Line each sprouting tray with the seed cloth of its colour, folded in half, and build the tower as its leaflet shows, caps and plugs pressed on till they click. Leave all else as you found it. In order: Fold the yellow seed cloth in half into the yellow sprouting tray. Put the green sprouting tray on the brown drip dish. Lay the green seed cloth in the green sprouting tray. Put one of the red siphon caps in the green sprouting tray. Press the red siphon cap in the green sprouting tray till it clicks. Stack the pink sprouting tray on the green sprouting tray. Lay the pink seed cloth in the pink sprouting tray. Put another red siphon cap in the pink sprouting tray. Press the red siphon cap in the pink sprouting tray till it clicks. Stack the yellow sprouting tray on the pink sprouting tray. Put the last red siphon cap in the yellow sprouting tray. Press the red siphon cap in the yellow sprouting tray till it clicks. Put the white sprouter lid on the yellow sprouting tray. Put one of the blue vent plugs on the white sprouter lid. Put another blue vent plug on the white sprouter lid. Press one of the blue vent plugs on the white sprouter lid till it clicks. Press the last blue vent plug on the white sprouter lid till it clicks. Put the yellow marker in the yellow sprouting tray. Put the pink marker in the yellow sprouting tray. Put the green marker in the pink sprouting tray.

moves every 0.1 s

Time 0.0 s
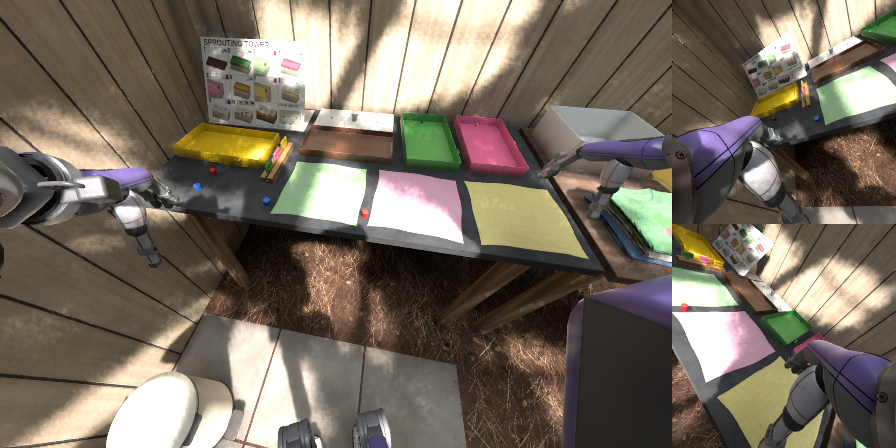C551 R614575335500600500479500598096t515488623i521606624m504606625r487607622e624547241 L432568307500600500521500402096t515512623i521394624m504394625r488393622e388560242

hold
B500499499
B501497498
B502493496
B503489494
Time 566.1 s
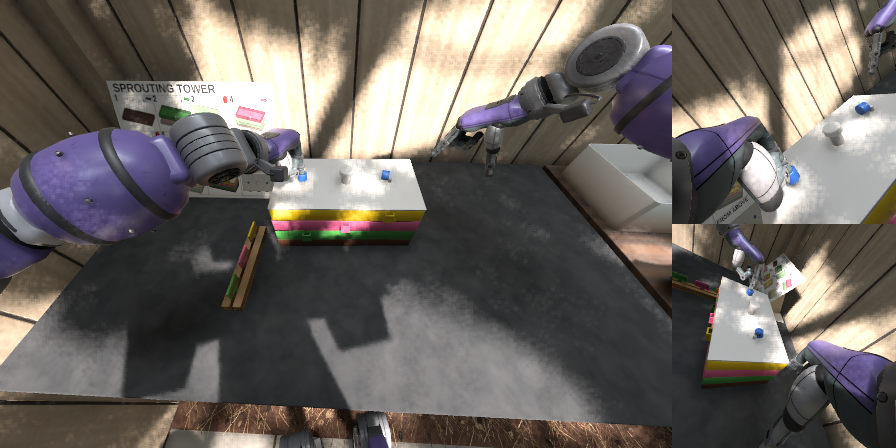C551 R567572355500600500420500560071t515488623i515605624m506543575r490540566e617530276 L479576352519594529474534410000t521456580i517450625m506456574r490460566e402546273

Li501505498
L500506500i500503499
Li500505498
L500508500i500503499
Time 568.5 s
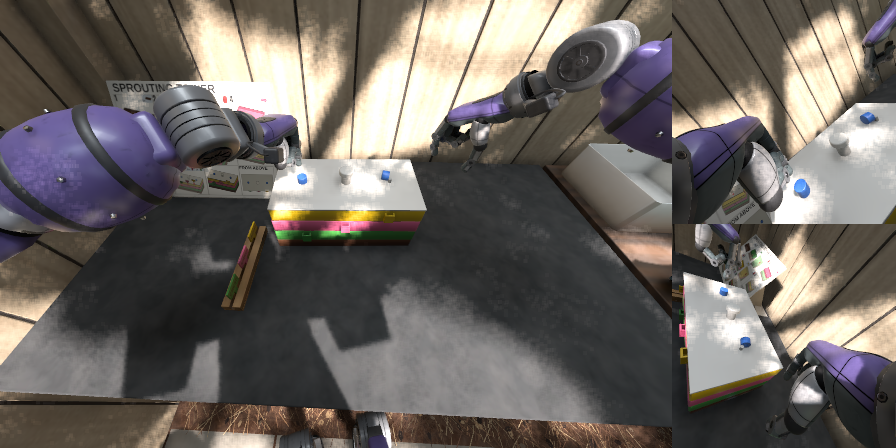C551 R560569356502600500438501578035t515512624i515581625m506543575r490540566e616529277 L479569352518594529474533409000t521456580i517453624m506456574r490460566e401542273

R483499500502512493500t500501500i500499500 L491499499i500500501
R484499501502512493500t500505499i500494499m500500498r500500499 L491499499i500498501
R484499501502512493500t500501500i500497500m501500500r500500499 L490500499
R484499500501512493500t500503500r500499500 L490500499
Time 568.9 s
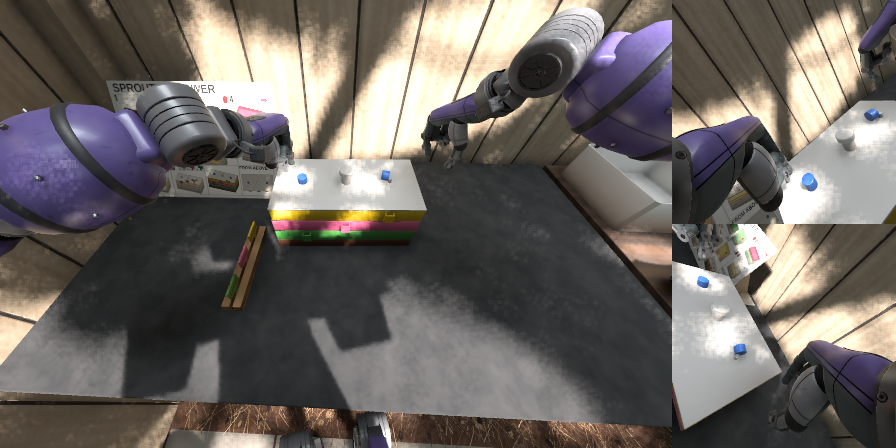C551 R554569356511599501452504587026t515518624i515575625m506543574r490540566e612530283 L475569352518594529474533409000t521456580i517453624m506456574r490460566e399542271

R484500500501512493500i500500501m500500501r500500501 L491499499
R484500501502512493500t500508499i500493499m500500499r500500499 L491499499e494495495
R484499501502512493500t500501500i500499500m499500500r500501500 L490499500
R484499501502512493500t500504499i500496499e479497522 L490499500
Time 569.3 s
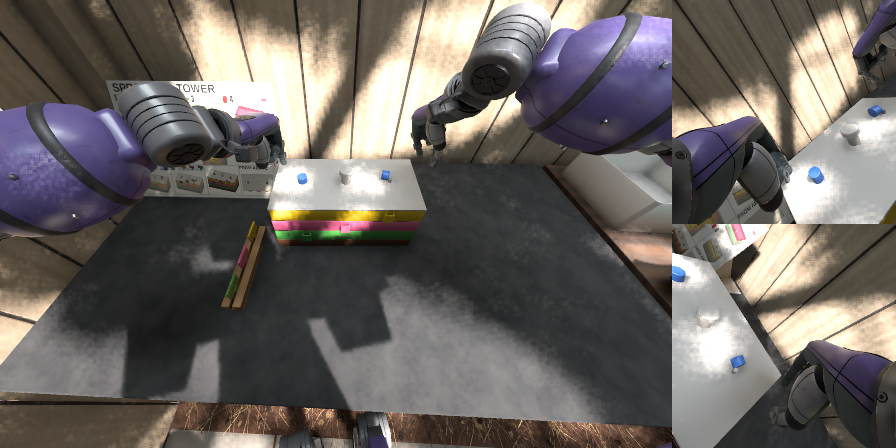C551 R547569356522598501469506595019t515522624i515570625m506543574r490540566e605530292 L471568351518594529474533409000t521456580i517452625m506456574r490460566e396540269

R484500501501512493500t500498501i500503501r500500501 L490499499
R484499501501512493500 L491499499
R484499500502512493500 L491500499
R484499501502512493500 L490499499
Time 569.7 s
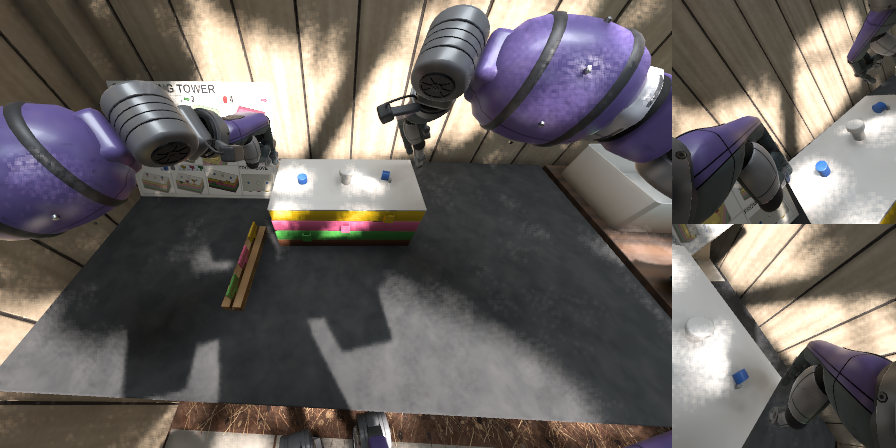C551 R540568356533594498490506599021t515521625i516572626m506543574r490540566e595530301 L466568351518594529474533409000t521456580i517452625m506456574r490460566e394540266

R484502501501510494500 L491499499
R485504501501508495500 L491499499
R486505501501508495500 L492499499
R486505501501507495500 L493499499
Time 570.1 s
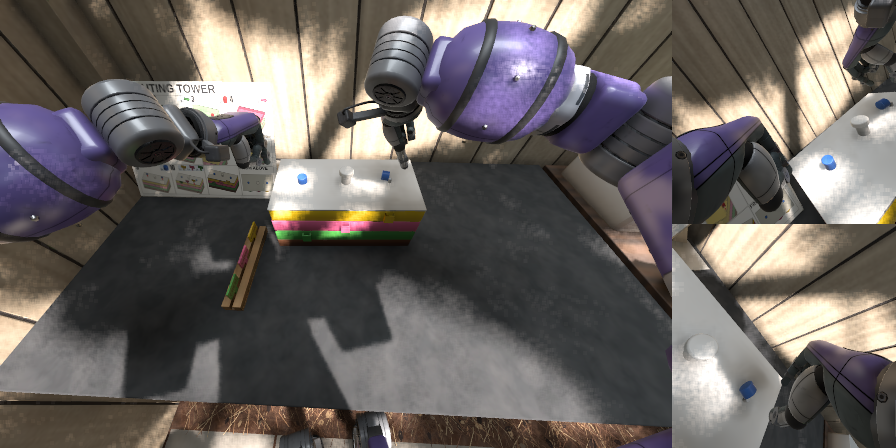C551 R534569357540592494504504600021t515521625i516572626m506543574r490540566e584530308 L463568350518594529474533409000t521456580i517452625m506456574r490460566e392539264

R486505501501507496500e479497510 L492499500
R486505501501507496500e477494510 L491499500
R486504501501507496500e477495509 L492499499
R486504501501507496500e477496508 L492499499
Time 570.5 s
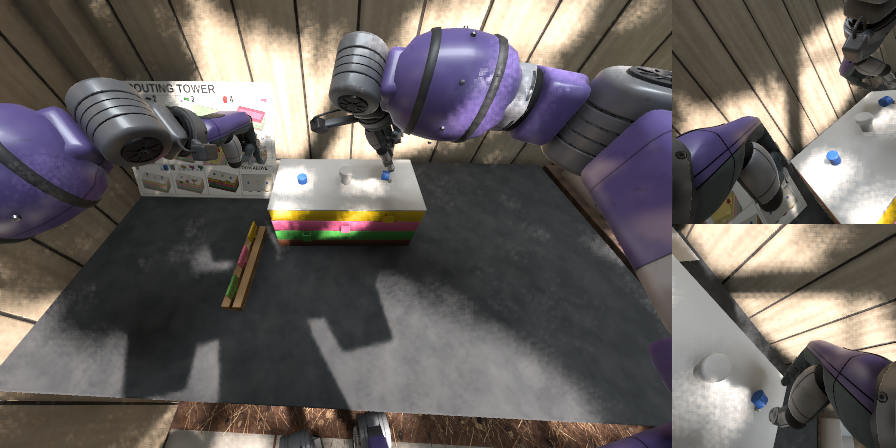C551 R529571357544589492514502599021t515521625i516572626m506543574r490540566e574529312 L459567350518594529474533409000t521456580i517452625m506456574r490460566e390539261

R486504501501507496500e475496508 L492498499
R487504501501507496500e475496507 L492499499
R492502501
R497500501500501499500
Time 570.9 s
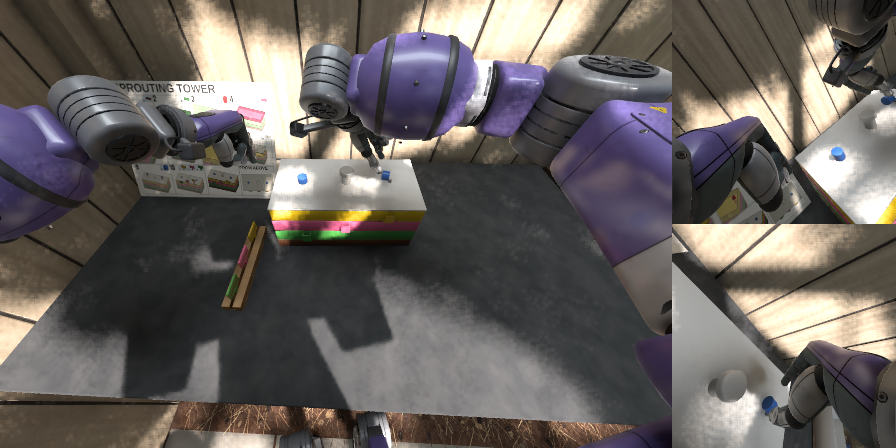C551 R523572357548587488524500597021t515521625i516572626m506543574r490540566e565527314 L456567350518594529474533409000t521456580i517452625m506456574r490460566e389538260

hold
L500500500
R501501500
R502504499
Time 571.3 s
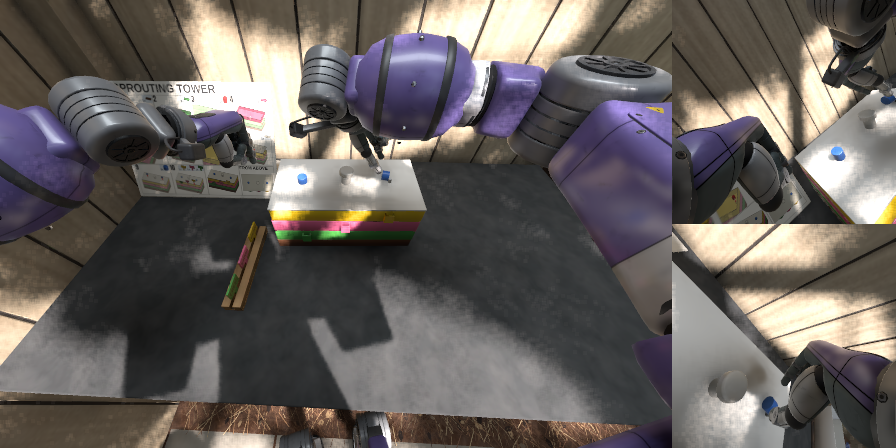C551 R523573357549586488524500597021t515521625i516572626m506543574r490540566e565527314 L456567350518594529474533409000t521456580i517452625m506456574r490460566e389538260

R504507498e504498499
R505508498e505495499
R504508498e505496499
R504508498e504498499
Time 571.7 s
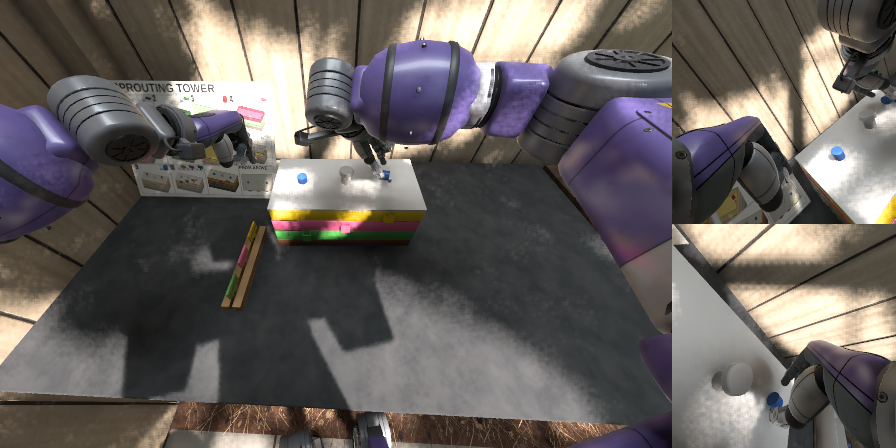C551 R525576356549586488524500597021t515521625i516572626m506543574r490540566e566526314 L456567349518594529474533409000t521456580i517452625m506456574r490460566e389538260

R504507499e503497499
R503505499
hold
hold
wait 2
